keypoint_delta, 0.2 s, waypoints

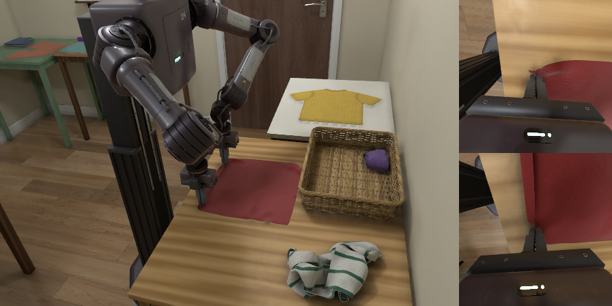R -152 803 960, 0 100 0, 95 0 -30, 2. L -78 803 1192, 0 100 0, 95 0 -30, 2. Base. Camera 820, -4 54 84, 100 8 0

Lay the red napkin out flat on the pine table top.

R500500500473501508526501491 L500500500527500492473500509 B500500500
